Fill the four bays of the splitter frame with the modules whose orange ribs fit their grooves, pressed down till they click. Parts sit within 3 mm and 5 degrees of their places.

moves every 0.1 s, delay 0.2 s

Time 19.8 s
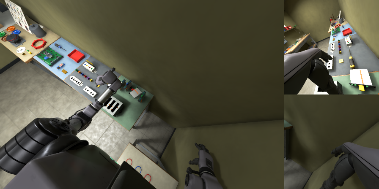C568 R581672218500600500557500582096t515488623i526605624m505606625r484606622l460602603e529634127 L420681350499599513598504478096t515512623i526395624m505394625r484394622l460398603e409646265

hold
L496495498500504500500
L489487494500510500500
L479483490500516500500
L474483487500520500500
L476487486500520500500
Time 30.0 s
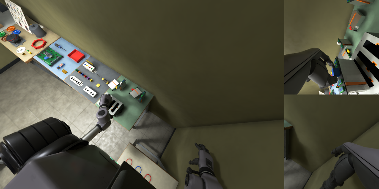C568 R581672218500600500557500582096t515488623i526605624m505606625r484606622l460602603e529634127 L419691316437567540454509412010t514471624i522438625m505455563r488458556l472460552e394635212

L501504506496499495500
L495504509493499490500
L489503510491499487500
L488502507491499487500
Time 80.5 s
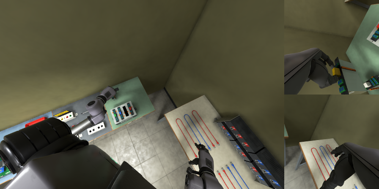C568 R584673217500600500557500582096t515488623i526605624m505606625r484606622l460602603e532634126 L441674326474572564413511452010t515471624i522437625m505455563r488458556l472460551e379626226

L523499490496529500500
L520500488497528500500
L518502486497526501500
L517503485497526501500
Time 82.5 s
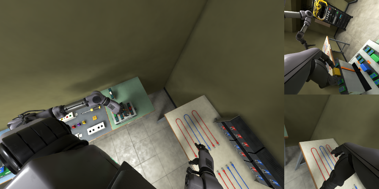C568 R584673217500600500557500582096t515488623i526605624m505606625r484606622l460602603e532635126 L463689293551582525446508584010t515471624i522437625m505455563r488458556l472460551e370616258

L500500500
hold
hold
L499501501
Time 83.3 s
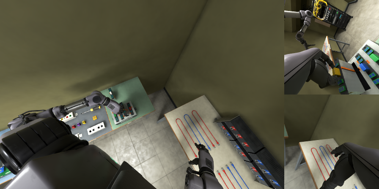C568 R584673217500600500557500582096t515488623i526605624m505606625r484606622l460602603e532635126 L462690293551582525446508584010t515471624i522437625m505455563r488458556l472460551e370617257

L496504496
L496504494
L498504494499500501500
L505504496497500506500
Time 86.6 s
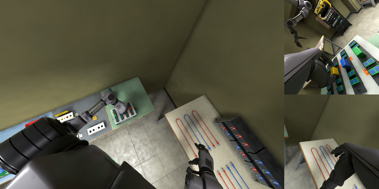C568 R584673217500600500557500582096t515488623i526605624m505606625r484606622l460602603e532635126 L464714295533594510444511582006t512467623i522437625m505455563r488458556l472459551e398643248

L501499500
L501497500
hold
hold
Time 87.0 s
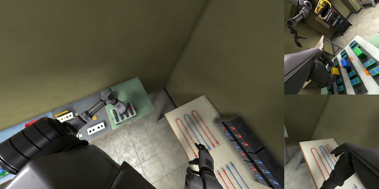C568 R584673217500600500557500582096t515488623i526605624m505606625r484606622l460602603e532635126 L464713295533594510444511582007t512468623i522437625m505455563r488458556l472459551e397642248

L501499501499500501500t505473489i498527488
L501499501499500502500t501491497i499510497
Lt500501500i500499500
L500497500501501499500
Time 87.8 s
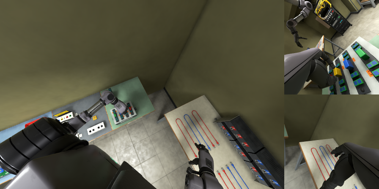C568 R584673217500600500557500582096t515488623i526605624m505606625r484606622l460602603e532634126 L465709295533594510443511582010t512470624i522435625m505455563r488458556l472459551e396642249

L501447489t502508501m500502507r500502506l500501504
L502458487m500502508r500502508l500501504
L502478491m500500506l500501505
L501491496m500499504r500500504
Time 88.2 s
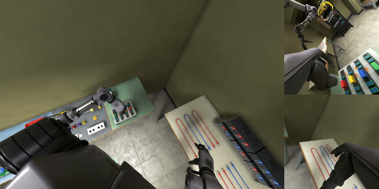C568 R584673217500600500557500582096t515488623i526605624m505606625r484606622l460602603e532634126 L465690292532594511443510582019t514477624i523429625m505457568r489459560l472461554e383632253

Lm500499503r500500502l500501504
Ll500501502
Lr500500501
Lt501500500
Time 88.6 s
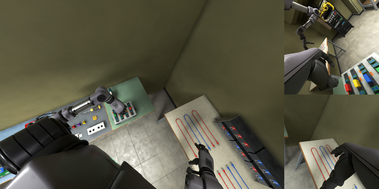C568 R584673217500600500557500582096t515488623i526605624m505606625r484606622l460602603e532634126 L465685290533594510443511582021t514478624i523429625m505456574r489460565l473462559e378627255

hold
hold
hold
hold
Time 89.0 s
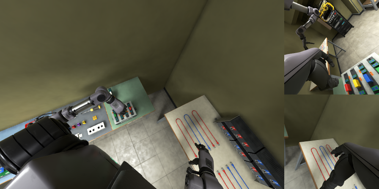C568 R584673217500600500557500582096t515488623i526605624m505606625r484606622l460602603e532635126 L465686290533594510443511582021t515478624i523429625m505456574r489460566l473462559e378627255

hold
hold
hold
hold
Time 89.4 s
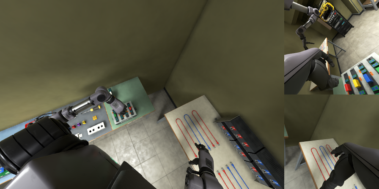C568 R584673217500600500557500582096t515488623i526605624m505606625r484606622l460602603e532635126 L465686290533594510443511582021t515478624i523429625m505456574r489460566l473462559e378627255

done
